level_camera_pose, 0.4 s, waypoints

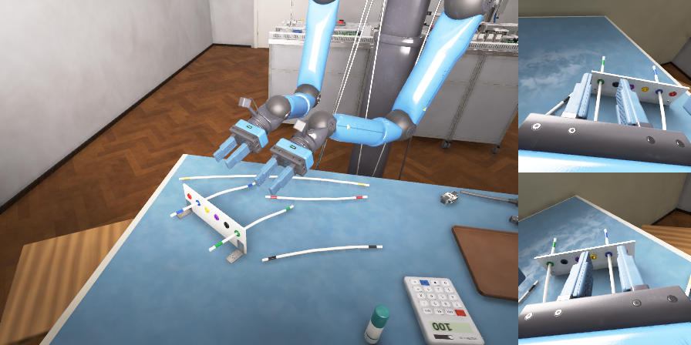R -92 455 671, -66 33 -68, -72 0 70, 36. L 17 454 565, -65 34 -68, -72 0 69, 36. Camera 1347, 0 60 80, 100 0 0
R477614418434533432428500570036 L504614391435534432428500569036

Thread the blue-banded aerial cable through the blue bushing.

R477613418434533432428500570036 L505613392435534432428500569036
